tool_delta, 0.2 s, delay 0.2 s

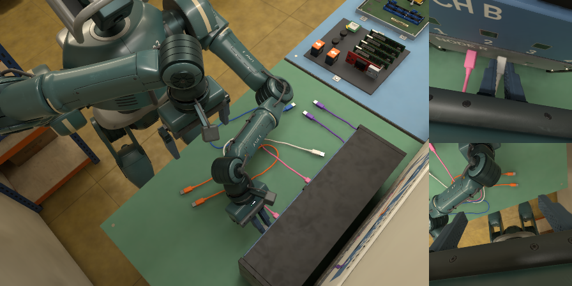R -80 577 342, 0 100 0, -79 0 -61, 110. L 53 885 241, 41 81 -41, -70 -1 -71, 13. Base. Camera 1807, -8 87 49, 100 9 0

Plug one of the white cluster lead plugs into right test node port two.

R500500500 L499500499501500500521 B500500500
